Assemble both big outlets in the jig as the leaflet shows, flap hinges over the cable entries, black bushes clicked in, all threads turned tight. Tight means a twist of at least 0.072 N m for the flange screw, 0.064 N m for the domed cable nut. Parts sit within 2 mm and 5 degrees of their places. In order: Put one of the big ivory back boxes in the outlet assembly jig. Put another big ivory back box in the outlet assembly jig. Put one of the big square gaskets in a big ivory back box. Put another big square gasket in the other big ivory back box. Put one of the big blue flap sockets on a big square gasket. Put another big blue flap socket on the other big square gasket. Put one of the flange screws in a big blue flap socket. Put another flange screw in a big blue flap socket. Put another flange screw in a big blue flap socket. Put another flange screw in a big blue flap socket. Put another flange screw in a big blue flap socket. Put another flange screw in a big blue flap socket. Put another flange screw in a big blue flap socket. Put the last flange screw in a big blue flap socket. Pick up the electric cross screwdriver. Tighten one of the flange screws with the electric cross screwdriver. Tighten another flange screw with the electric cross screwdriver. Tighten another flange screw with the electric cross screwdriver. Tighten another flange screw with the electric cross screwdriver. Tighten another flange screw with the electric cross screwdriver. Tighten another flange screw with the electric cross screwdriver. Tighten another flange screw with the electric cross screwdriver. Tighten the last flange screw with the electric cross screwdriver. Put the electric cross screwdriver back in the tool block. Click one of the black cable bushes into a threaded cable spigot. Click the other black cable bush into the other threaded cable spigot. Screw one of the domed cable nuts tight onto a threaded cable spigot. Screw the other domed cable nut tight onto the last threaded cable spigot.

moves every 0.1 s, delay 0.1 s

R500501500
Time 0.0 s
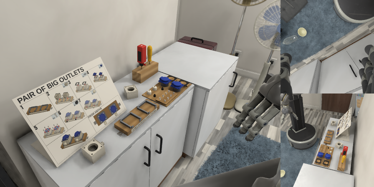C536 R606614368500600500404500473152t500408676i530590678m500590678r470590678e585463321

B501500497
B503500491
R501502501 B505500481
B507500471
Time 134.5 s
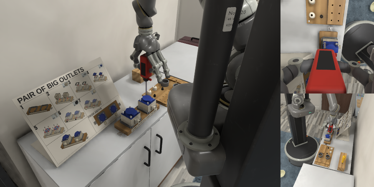C536 R509612453504600497578495438035t500466657i530595676m500524657r470595676e527476380

hold
R502508499
hold
hold
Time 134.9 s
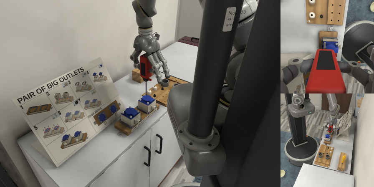C536 R509613453504600497578495438035t500466657i530595676m500524657r470595676e527476380

hold
R503508498
hold
hold
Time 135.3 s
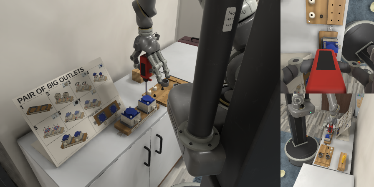C536 R509613452504600497578495438035t500466657i530595676m500524657r470595676e527476380

R502508499
hold
R502508499500501499500
R500501498500500500500
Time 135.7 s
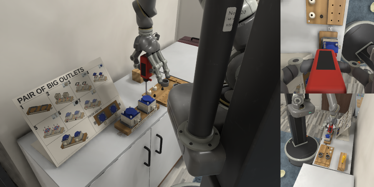C536 R509613453504600497578495438035t500466657i530595676m500524657r470595676e527476380

hold
hold
hold
hold
R502501499500492500500
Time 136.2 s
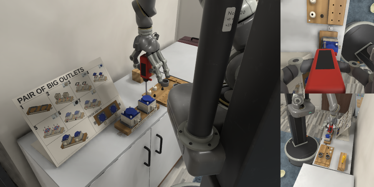C536 R509613452504600496580495440035t500466657i530595676m500524658r470595676e528476380

R502499499500483500500
R503491498501488500500
R506483496501499501500
R516483488501508501500
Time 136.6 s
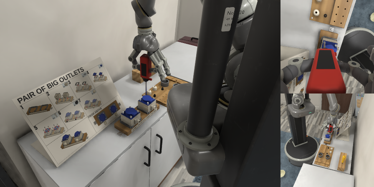C536 R509611452505600497589494454035t500465657i530595676m500524658r470595676e530474379

R525489481501514501500
R523500483501513501500
R516508488500510501500
R509508494
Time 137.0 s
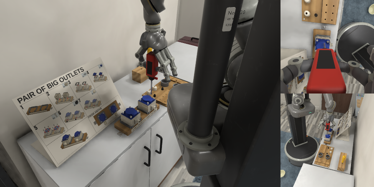C536 R516607446503600498580497441035t500465657i530595677m500524658r470595676e538469374

hold
Rm500471483
hold
R502499500
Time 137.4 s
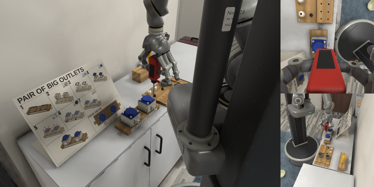C536 R518610444502600497578496437035t500465658i530595677m500524658r470595676e538469375

R503502500
R504504500
R504505499
R503506499
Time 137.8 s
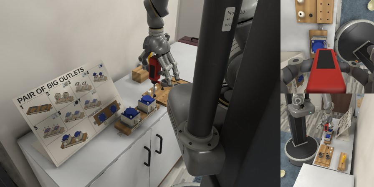C536 R519611444502600497578496437035t500465658i530595677m500524658r470595676e537469375

R502507499
R502508499
R502507499500501499500
hold
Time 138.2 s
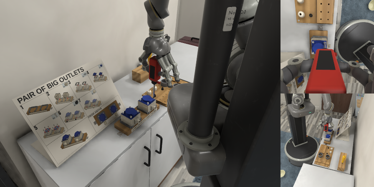C536 R519612444502600498578497437035t500465657i530595677m500524657r470595676e536470376

R503507499
hold
hold
R502507498
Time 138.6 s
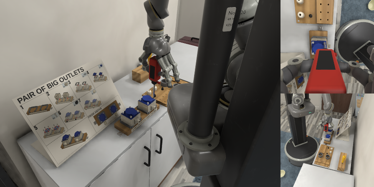C536 R519612444502600498577497436035t500465656i530595677m500524657r470595676e536470376

hold
R503507499
R503507499
hold
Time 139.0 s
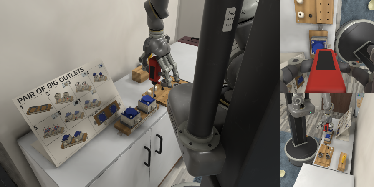C536 R519612444502600498577497436035t500465656i530595677m500524657r470595676e536470376

hold
hold
R503507499
hold
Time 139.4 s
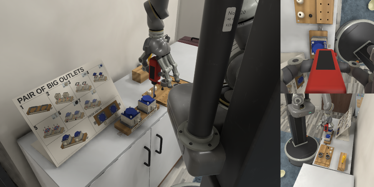C536 R519612444502600498577497436035t500465656i530595677m500524657r470595676e536470376

hold
R503507498
hold
R503507499
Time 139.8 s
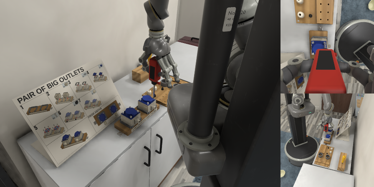C536 R519613444502600498577497436035t500465656i530595677m500524657r470595676e536470376

hold
hold
hold
R503507499
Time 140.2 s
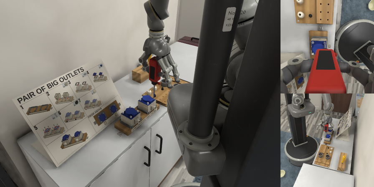C536 R519613444502600498577497436035t500465656i530595677m500524657r470595676e536470376

hold
R502507498
hold
R503507499500501500500
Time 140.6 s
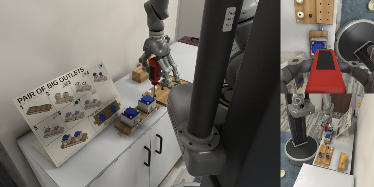C536 R519613444502600498577497436035t500465656i530595677m500524657r470595676e535470376

hold
hold
hold
R500501498500500500500
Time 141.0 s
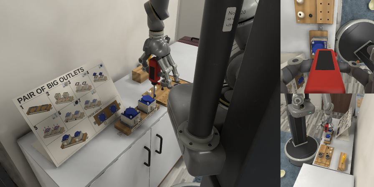C536 R519613444502600498577497436035t500465656i530595677m500524657r470595676e536470376

hold
hold
hold
hold
R503501499500492500500
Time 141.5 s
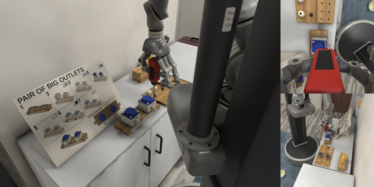C536 R518613444502600498578497438035t500465657i530595677m500524657r470595676e536470376

R503498499500483500500
R502491499500488501500
R500484497500498501500
R492483487500508500500
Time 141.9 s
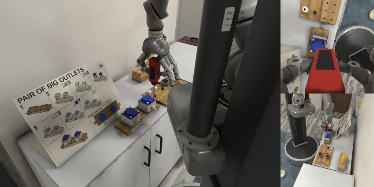C536 R518611444502600498588497452035t500465657i530595677m500524658r470595676e539469376

R485489478500514499500
R485500479500513499500
R490509485500509499500
R496507493500505500500
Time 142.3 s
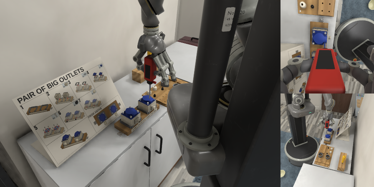C536 R512608437502600497579496439035t500465657i530595677m500524658r470595676e540467369

R500501498
hold
R503499500
hold
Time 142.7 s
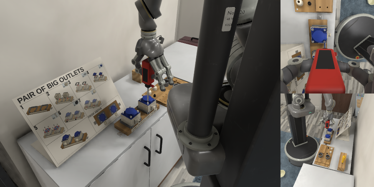C536 R511610435502600497576496435035t500465657i530595677m500524658r470595676e538468369

R502501500
R503504501
R503506501
R502506500
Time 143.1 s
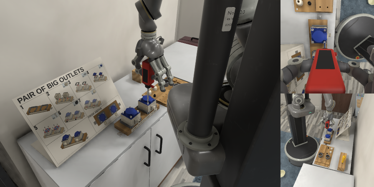C536 R511611435502600497576496435035t500465657i530595677m500524658r470595676e537468370

R502507499
hold
hold
hold
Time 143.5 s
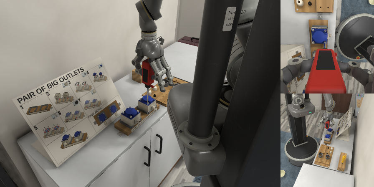C536 R511611436502600497576497435035t500465656i530595677m500524657r470595676e537468370

hold
hold
hold
R503506499
